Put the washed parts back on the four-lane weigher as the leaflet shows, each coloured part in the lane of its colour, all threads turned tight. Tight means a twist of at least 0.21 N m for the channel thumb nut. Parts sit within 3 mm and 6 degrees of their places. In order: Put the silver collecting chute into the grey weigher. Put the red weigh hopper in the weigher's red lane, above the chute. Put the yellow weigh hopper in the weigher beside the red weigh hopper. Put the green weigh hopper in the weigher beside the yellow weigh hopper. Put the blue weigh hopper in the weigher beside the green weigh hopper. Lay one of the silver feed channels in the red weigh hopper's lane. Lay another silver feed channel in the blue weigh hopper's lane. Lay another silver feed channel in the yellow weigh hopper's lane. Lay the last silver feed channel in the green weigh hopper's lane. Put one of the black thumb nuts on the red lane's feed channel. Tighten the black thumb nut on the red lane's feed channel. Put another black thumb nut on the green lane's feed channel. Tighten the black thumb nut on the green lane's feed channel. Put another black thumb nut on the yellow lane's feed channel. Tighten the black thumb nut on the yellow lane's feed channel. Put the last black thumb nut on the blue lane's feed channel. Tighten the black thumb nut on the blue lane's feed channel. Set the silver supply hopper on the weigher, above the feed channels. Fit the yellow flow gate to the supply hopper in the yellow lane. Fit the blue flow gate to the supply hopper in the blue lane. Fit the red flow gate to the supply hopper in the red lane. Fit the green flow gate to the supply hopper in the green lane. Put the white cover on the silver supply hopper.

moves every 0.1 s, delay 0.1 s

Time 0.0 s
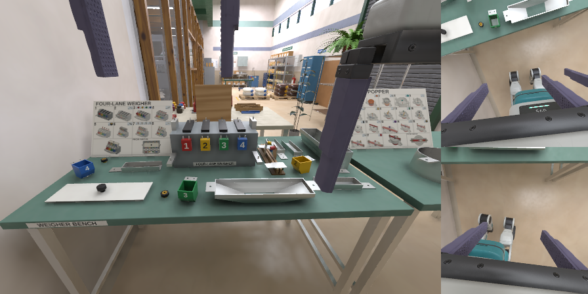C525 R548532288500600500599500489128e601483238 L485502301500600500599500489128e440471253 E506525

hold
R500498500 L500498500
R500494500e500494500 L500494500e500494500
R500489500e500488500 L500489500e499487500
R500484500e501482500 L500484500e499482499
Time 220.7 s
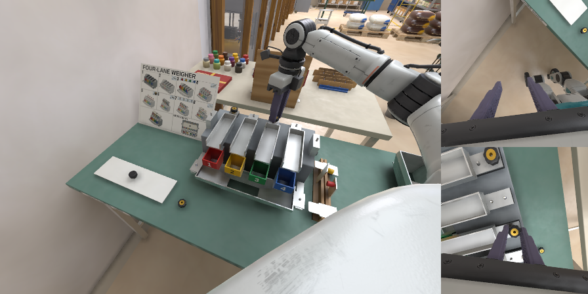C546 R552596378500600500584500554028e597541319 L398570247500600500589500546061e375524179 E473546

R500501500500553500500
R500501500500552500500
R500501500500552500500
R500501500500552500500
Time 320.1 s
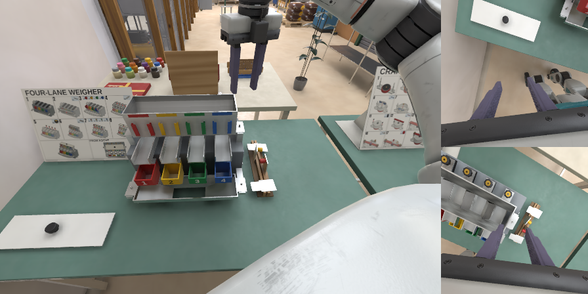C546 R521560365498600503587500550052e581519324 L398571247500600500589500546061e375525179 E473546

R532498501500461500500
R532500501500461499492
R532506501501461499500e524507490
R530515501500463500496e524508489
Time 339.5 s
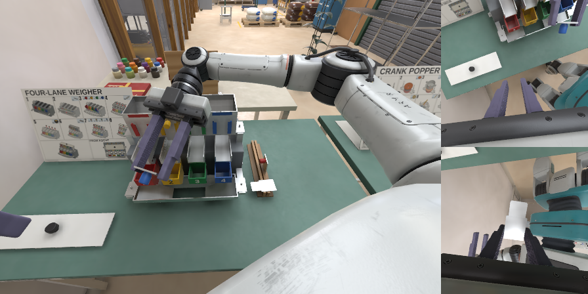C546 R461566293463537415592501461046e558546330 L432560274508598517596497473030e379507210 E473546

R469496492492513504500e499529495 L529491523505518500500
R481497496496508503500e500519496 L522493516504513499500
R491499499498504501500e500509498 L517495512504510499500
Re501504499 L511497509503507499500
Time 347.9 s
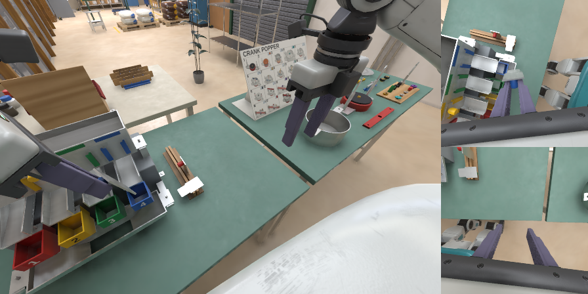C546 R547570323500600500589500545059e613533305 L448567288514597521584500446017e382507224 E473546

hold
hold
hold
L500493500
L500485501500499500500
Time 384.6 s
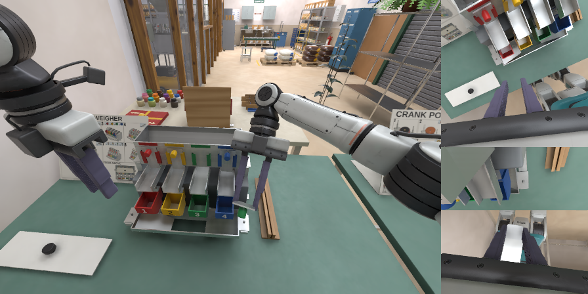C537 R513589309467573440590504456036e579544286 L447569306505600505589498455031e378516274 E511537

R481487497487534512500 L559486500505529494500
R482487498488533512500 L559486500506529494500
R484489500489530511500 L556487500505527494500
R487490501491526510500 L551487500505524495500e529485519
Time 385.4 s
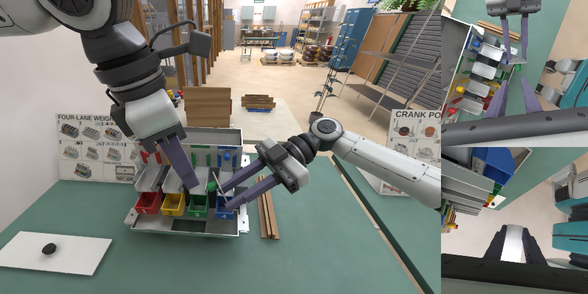C537 R502582308414543471532500405036e607558270 L489560305523597508537499407031e400503290 E511537

L510498500501504498500
hold
hold
L500500500500500500500
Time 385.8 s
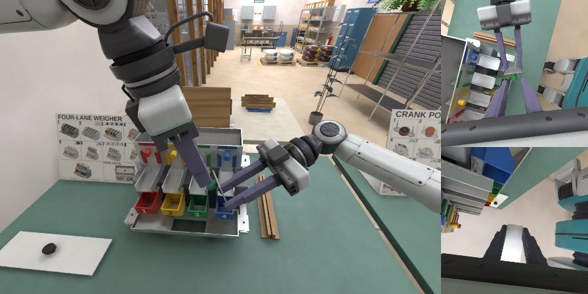C537 R502581308414542471532500405036e607558269 L493559305525597508532500405031e402503291 E511537

R500500500
L500501500
L502507501
L504514502500501501500
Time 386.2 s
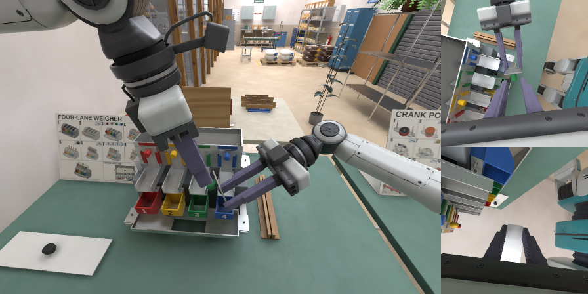C537 R502581308414542471532500405036e607558270 L493559305525597508532500405031e402503291 E511537

L506519502
L506520502
L504517502
L503512501
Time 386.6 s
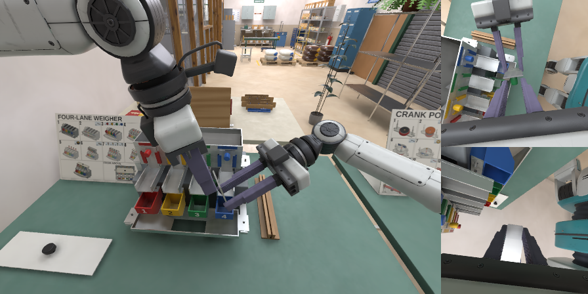C537 R502581308414542471532500405036e607558269 L495567306524597508531500405031e404505294 E511537

L502507500
hold
hold
hold
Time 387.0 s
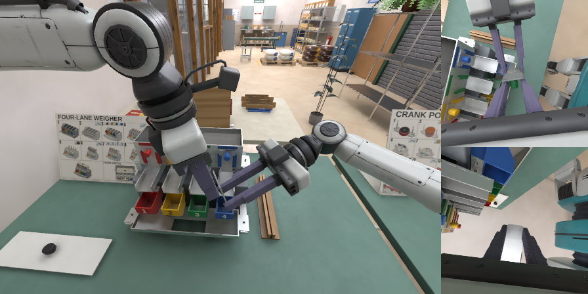C537 R502581308414542471532500405036e607558270 L496570306524597508531500405031e405506295 E511537

L500499500500500500494
hold
L500500500
L500500500500500500494
hold
L500500500500500500494
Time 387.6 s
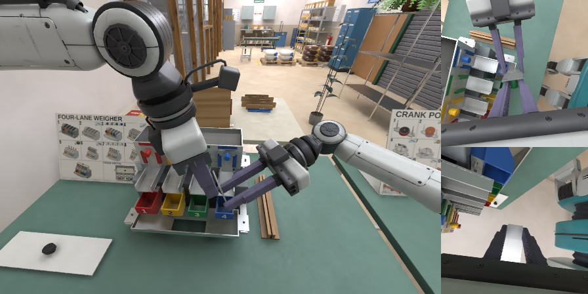C537 R502581308414542471532500405036e607558270 L496570306524597508531500405021e405506295 E511537

hold
L500500500500500500494
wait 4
R500500500500500500513
hold
hold
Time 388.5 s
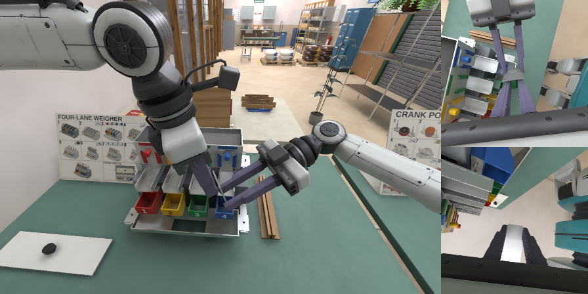C537 R502581308414542471532500405036e607558270 L496570306524597508531500405017e405506295 E511537

hold
hold
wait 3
R505497502
R512494504
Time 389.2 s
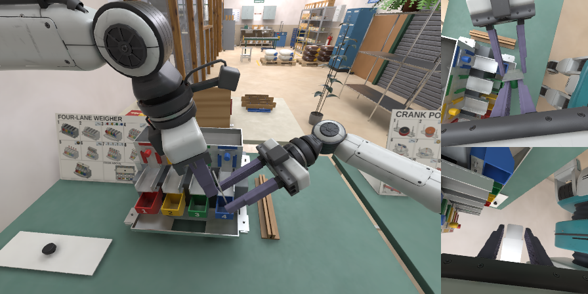C537 R503581308414542471532500405049e607558269 L496570306524597508531500405017e405506295 E511537

R520491506
R527489506501499499500
R537490499505495495500
R546492488510490491500e517478489
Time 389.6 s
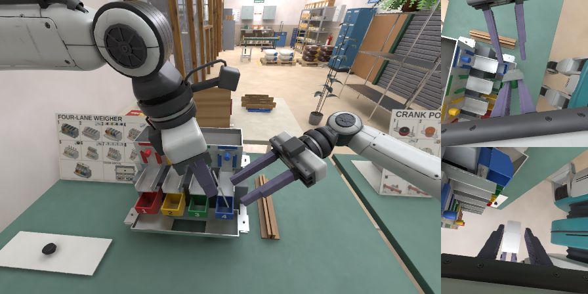C537 R514577310417546470535502406049e611554267 L496570306524597508531500405017e405506295 E511537

R552496478514485488500e519476486
R554499473516482486500e518476485 L500499500
R555500471517481485500e518479482 L500493500e501494497
R555500471517481484500 L499485501500499500500
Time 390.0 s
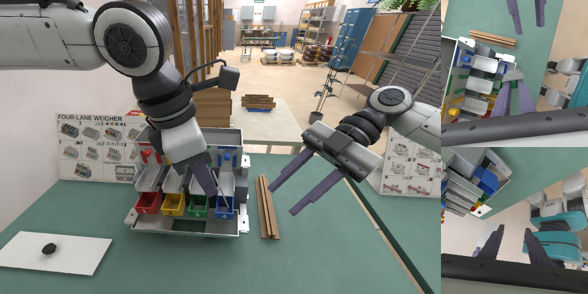C537 R538576299436568465558513419049e619544259 L496569306524597508531500405017e405505294 E511537

R556500472517481484500 L498480505499494501500
R556500473517481484500 L496479512498487502500
R556499473517481484500 L494486521496479503500
R556499474517481484500 L491495528495472504500
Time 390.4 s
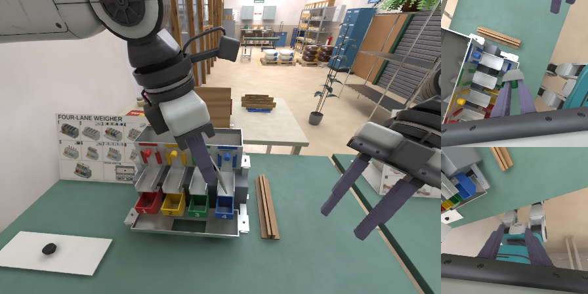C537 R562575287463589472580516442049e628539247 L494561312520598509549498413017e407501293 E511537

R556498475517481484500 L490499531495469505500e514491501
R555497476517482484500 L490499531495468505500e516490501
R549497478515484486500 L490498531495468505500e517493503
R541498482512486488500 L490498531495468505500e518495505
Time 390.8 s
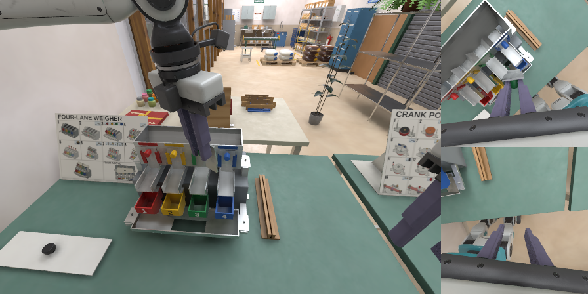C537 R585574277489599491595507468049e634536229 L490560325509599507584496445017e414498294 E511537

R530498487509489491500 L490499530495469504500e518496505
R521498492506493494500 L491500528495471504500
R511499496502496497500 L493502526496477503500
R503500499 L496504524498484502500
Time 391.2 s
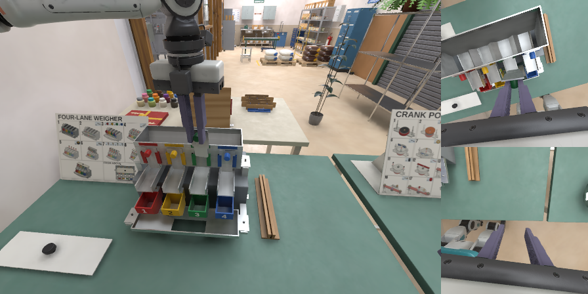C537 R595573273499600500598501480049e636536218 L486560338501600500599499485017e422498297 E511537

R499500500500500499500 L498505520500492501500
L500505515
L501503507
L501501502
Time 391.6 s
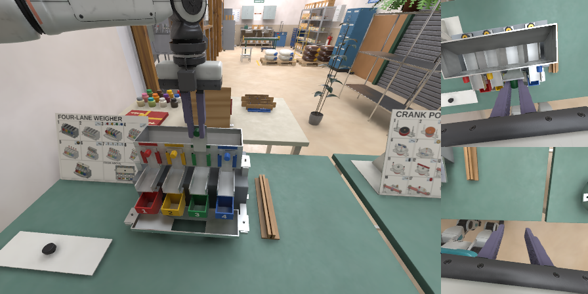C537 R595573273500600500598500481049e636536218 L486562344500600500600500493017e425500299 E511537

hold
L500500500
hold
L500501501499500501500
L500502502
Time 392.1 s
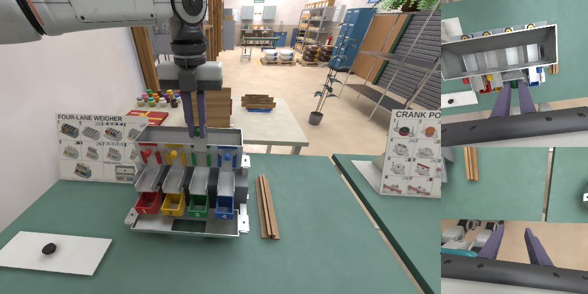C537 R595573273500600500598500481049e636536218 L486562344500600500600500492017e426500300 E511537

L500503502
L500503501
L500505500
L500507500
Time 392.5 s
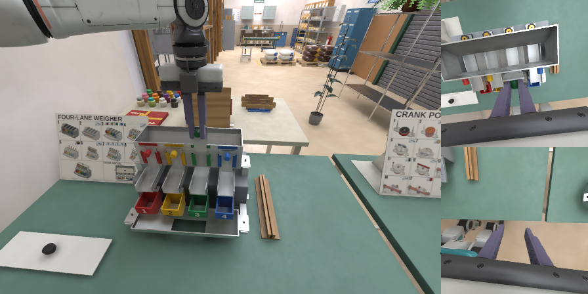C537 R595573273500600500598500481049e636536218 L486564345499600499600501492017e426501300 E511537

L500510500
L500513500e498502501
L500514499e498502501
L500513500e498503501
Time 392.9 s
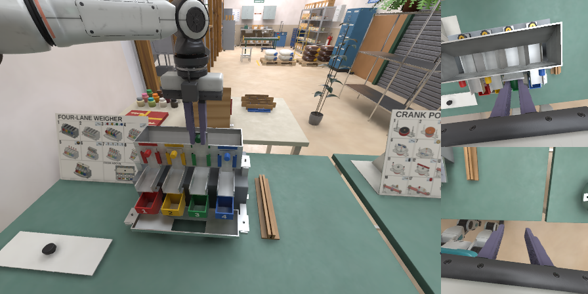C537 R595573273500600500598500480049e636536218 L486570345499600499600501492017e425502301 E511537

L500510500
L500508500
L500507500
L500507500
